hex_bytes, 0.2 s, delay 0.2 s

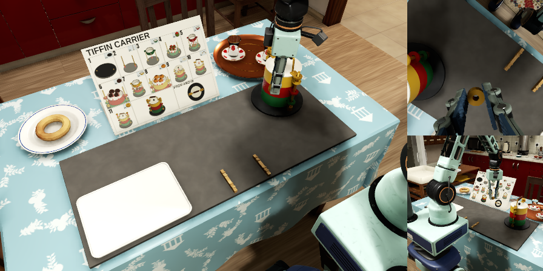R 192 585 688, -1 100 0, -17 0 -99, 26. Base. Camera 829, -2 76 65, 100 2 0

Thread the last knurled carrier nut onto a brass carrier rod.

97560870481780F747DE2800800800
